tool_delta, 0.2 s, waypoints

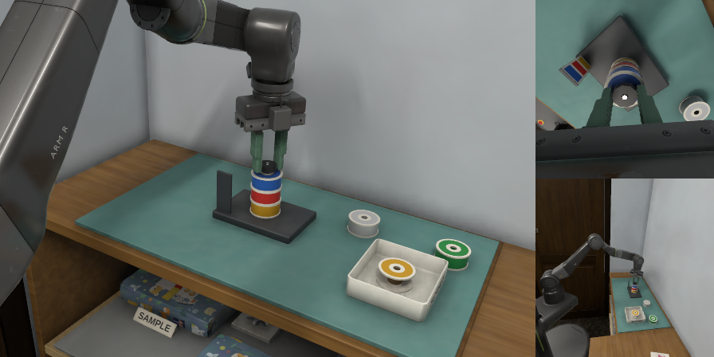R 21 410 896, 0 100 0, 90 0 44, 31. Base. Camera 1311, 2 44 90, 100 -5 0

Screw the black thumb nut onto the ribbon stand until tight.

R500500500500500551469 B500500500
